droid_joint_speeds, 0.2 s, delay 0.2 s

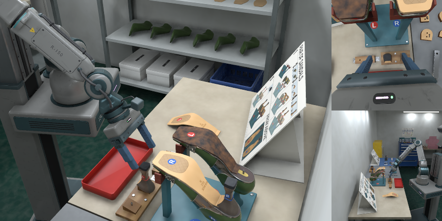R joints 111 38 69 133 -81 18 -141, 376 -319 140, 47 -16 -87, -31 -95 1, 85. Torso joints 504. Camera 567 -1048 793, -14 81 -56, 99 14 -3

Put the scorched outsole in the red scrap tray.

[-0.40, 0.06, 0.31, -0.72, 0.71, 1.05, -0.47, 0.23, 0.000]
